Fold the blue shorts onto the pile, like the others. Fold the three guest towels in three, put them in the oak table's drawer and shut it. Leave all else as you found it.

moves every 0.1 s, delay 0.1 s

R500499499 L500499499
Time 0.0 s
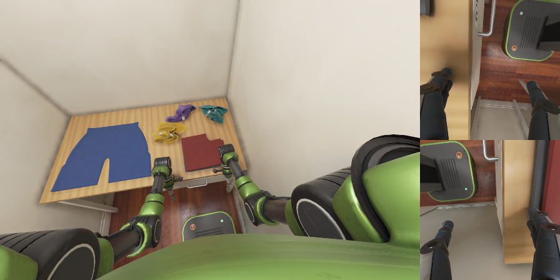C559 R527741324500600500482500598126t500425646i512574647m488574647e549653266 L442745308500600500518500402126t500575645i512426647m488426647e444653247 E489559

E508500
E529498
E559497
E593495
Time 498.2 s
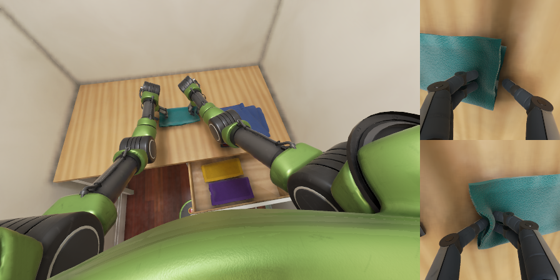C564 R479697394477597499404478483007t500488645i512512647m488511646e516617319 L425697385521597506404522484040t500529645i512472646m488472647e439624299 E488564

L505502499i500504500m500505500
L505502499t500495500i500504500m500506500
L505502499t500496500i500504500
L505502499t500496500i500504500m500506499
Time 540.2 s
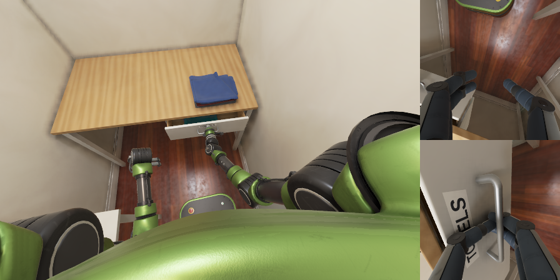C564 R499728381489574566512567427000t500503640i512506645m488505645e544651270 L420707311514596523407520470046t500532645i512469647m488469646e448651219 E488564

R496496514
hold
R497496507
hold
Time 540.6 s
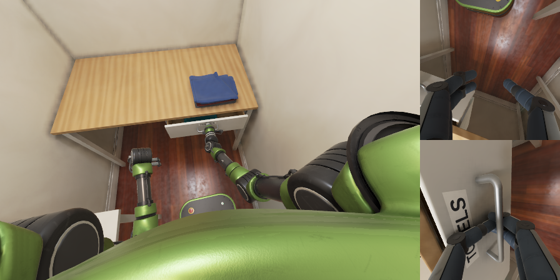C564 R498728384489574566512567427000t500503640i512505645m488505645e543650273 L421707311514596523407520470046t500532645i512469647m488469646e448651219 E488564

hold
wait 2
R498496505
R498496506
R497496508
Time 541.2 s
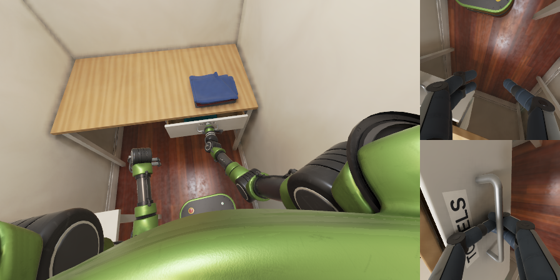C564 R498728385489574566512567427000t500503640i512505645m488505645e542650274 L421707311514596523407520470046t500532645i512469647m488469646e448651219 E488564

R497496510
R496496512
R496496514
R496496516
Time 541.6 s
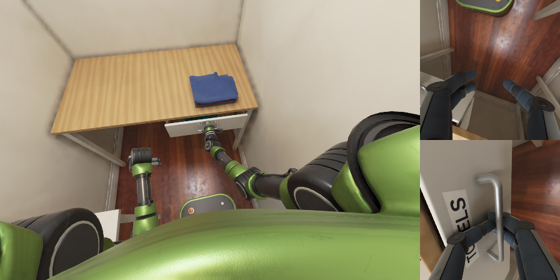C564 R498729387489574566512567427000t500503640i512505645m488505645e541649276 L420707311514596523407520470046t500532645i512469647m488469646e448651219 E488564

R496496517
R496496517
R496496517
R496496517
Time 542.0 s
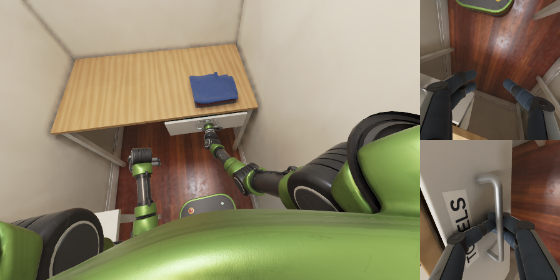C564 R497729390489574567512567427000t500503640i512505645m488505645e540649279 L421707311514596523407520470046t500532645i512469647m488469646e448651219 E488564

R496496517
R496496515
R496496514
R496496511
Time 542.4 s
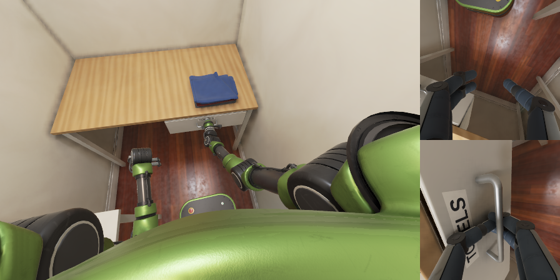C564 R497729394489574566512567427000t500503640i512505645m488505645e537647284 L421707311514596523407520470046t500532645i512469647m488469647e448651219 E488564

R497496509
hold
hold
hold
hold
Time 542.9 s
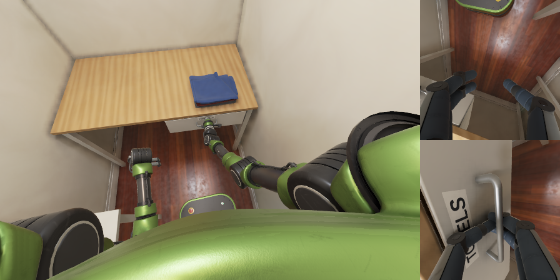C564 R496729396489574566512567427000t500503640i512505645m488505645e537646286 L421707311514596523407520470046t500532645i512469647m488469646e448651219 E488564

R497495506
R497495507
R497495508
R497496509
Ri500486493m500484492
Rt500509494
hold
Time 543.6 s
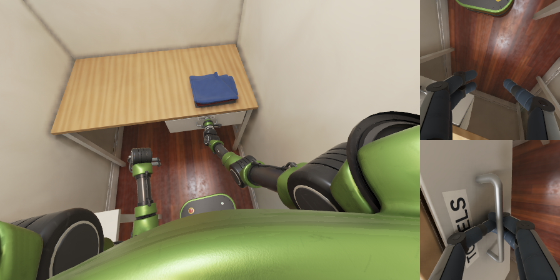C564 R496729396489573567512568427000t500503640i512505645m488505645e536646287 L420707311514596523407520470046t500532645i512469647m488469646e448651220 E488564

hold
Rt500506496i500488495m500487494
Rt500493502i500500499m500499498
Rt500479505i500513501m500513500
R497495508t500476505i500517501m500517501
Rt500471506i500515502m500516502
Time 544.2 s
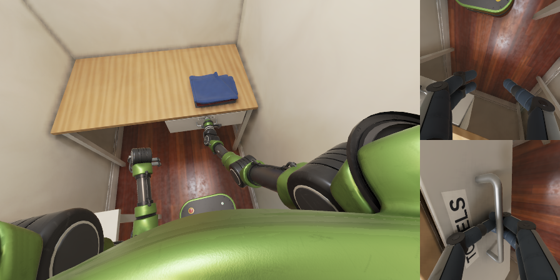C564 R496729396489573567511568428000t500501640i512508645m488508645e536646287 L420707311514596523407520470046t500532645i512469647m488469646e448651220 E488564

R497493510t500471504m500509501
Rt500470504
Rt500468504
Rt500466505
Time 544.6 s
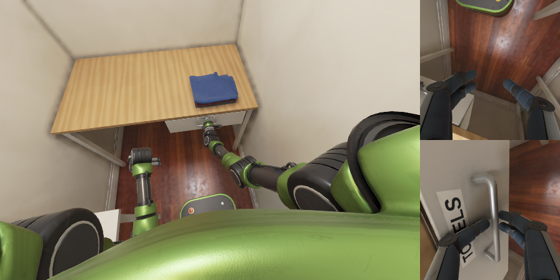C564 R496730395489574567512567427016t500489641i512523647m488523646e537646286 L421707311514596523407520470046t500532645i512469647m488469646e448651220 E488564

Rt500465505
Rt500463505
R497490513t500462505
R497489512t500462505
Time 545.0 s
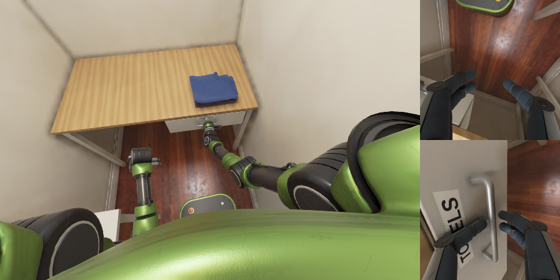C564 R497730394490575566512567426020t500486641i512523647m488523646e537646286 L421707312514596523407520470046t500532645i512469647m488469646e448651220 E488564

R497489510t500461505
R498490509t500460505
R498490507t500459505
R499490506t500459505
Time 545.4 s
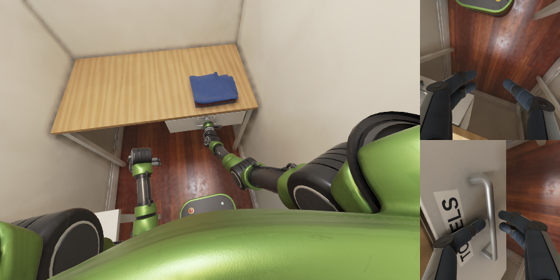C564 R497730393490575565512566426023t500483643i512523647m488523646e538647284 L421707311514596523407520470046t500532645i512469647m488469646e448651220 E488564

R499490505
R499490506
R499491505
R499492504
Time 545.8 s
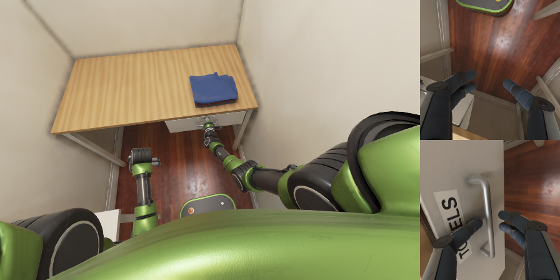C564 R497730392490575565512566426029t500477646i512523647m488523646e539648282 L421707311514596523407520470046t500532645i512469647m488469646e448651220 E488564

R499492504
R499492503
R499492504t500470500
R498492504t500472500
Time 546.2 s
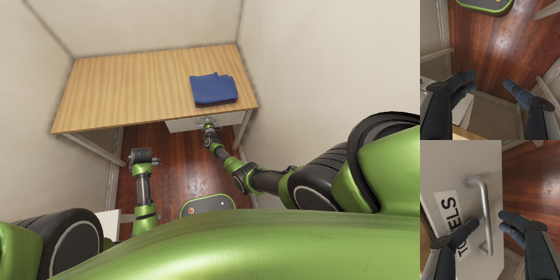C564 R497729390490575565512566426035t500471647i512523647m488523646e540648280 L421707311514596523407520470046t500532645i512469647m488469646e448651220 E488564

R498493504t500474500
R498494505t500476500
Rt500478500
Rt500480501
Rt500482501
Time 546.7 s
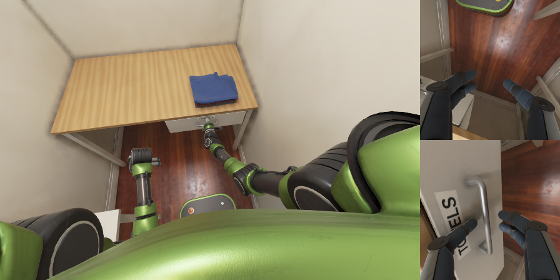C564 R497729390490575565512566426036t500470647i512523647m488523646e540649279 L421707311514596523407520470046t500532645i512469647m488469646e448651220 E488564

Rt500483501
Rt500484501
Rt500486501
R499493504t500487501
R499492502t500488501
R500489498t500488501
R500485493t500490501
R502481486t500491501
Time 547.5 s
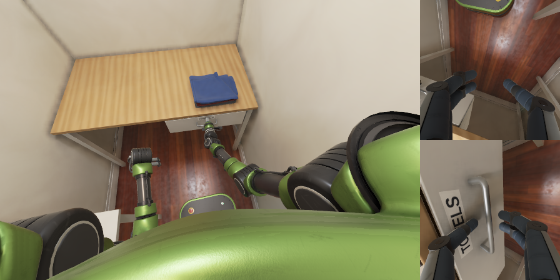C564 R497727390490575566512566426036t500470646i512523647m488523646e541649278 L421707311514596523407520470046t500532645i512469647m488469646e448651219 E488564

R503477478t500495501
R505475472t500502500
R507473468t500511499
R508473467t500512498
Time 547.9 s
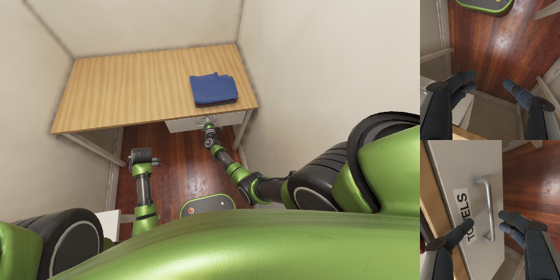C564 R498721384490574566511567426043t500463647i512523647m488523646e545651269 L421707311514596523407520470046t500532645i512469647m488469646e448651219 E488564

R508473467t500509498
R510475468t500505499
R511476468
R513478468
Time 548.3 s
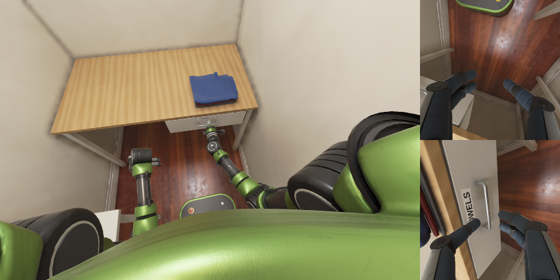C564 R501713374490574566511567426031t500475645i512523647m488523646e552652257 L421707311514596523407520470046t500532645i512469647m488469646e448651219 E488564

R515478468
R518479468
R521480469
R523481469
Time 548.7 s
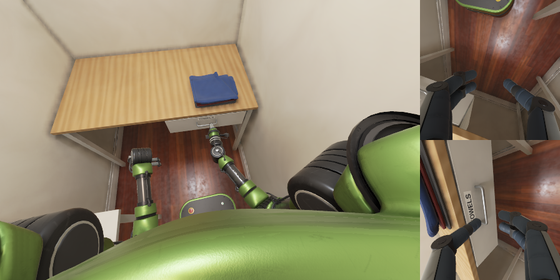C564 R506705363490574566511567426030t500476646i512523647m488523646e561651244 L421707311514596523407520470046t500532645i512469647m488469646e448651219 E488564

R525482469
R524484471
R522487474
R518490480
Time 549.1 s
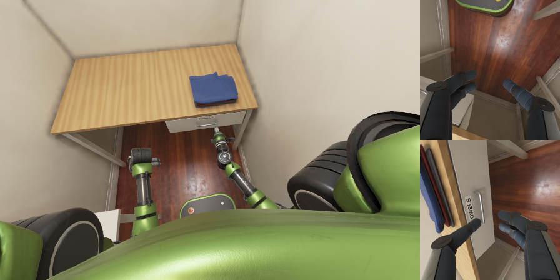C564 R513700354489574566511567426030t500476646i512523647m488523646e568648234 L421707311514596523407520470046t500532645i512469647m488469647e448651219 E488564

R513493486
R508496491
hold
R502499497
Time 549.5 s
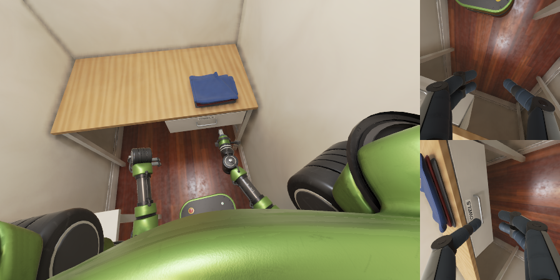C564 R517698350489574566511567427030t500476646i512523647m488523646e570647229 L421707311514596523407520470046t500532645i512469647m488469646e448651220 E488564

hold
hold
hold
Rt500492500i500509500m500508500 Lt500509500i500492500m500492500
Rt500483500i500517500m500517500 Lt500517500i500483500m500483500
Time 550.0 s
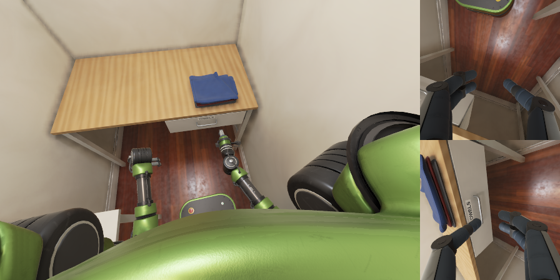C564 R517698349489574566511567427033t500474646i512525647m488525646e570647229 L421707311514596523407520470049t500534645i512467647m488467647e448651219 E488564

R501499499t500476500i500524500m500524500 Lt500524500i500476500m500476500
Rt500474500i500526500m500527500 Lt500526500i500473500m500473500
Rt500473500i500527500m500527500 Lt500527500i500473499m500474500
Rt500473499i500528499m500527499 Lt500517500i500482499m500484500
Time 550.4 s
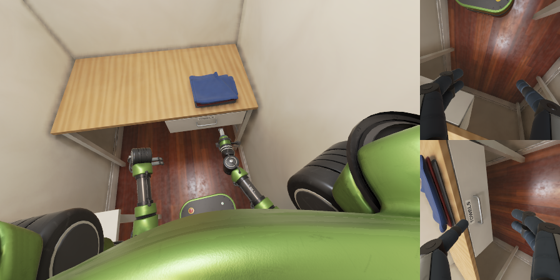C564 R518698349489574566511567427085t500448646i512550647m488550647e570647229 L421707311514596523407520470102t500560646i512441648m488441647e448651219 E488564

Rt500482500i500518500m500518500 Lt500510499i500489499m500489499
Rt500490499i500511499m500511499
Li500499500
Rm500501500
Rt500499500 L500499499
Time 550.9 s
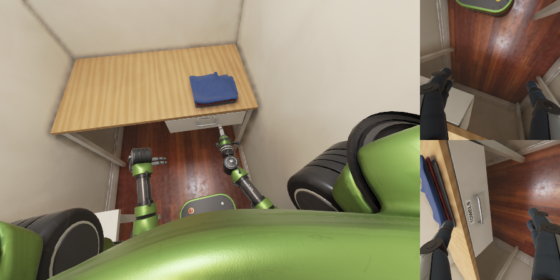C564 R518698349489574566511567427126t500425645i512574647m488574647e570646229 L421707311514596523407520470126t500575645i512426647m488426646e448651219 E488564

R501499498
R502498497 L500498498
R503498496 L501497498
R504497495 L501497498
R504497495 L501497498
R504497494 L500497498
